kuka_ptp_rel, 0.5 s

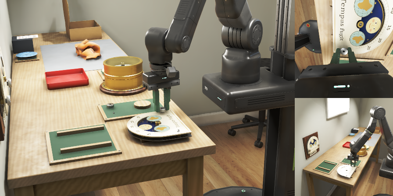R joints -35 39 104 0 37 -65, 432 183 47, 0 0 -100, 98 18 0, 24. Torso joints 503. Base. Camera 803 1441 564, -23 -91 -35, -96 26 -4

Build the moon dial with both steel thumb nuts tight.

PTP_REL {A1 0.17, A2 0.04, A3 -0.16, A4 0.52, A5 0.22, A6 59.51}
GRIP(0.2)
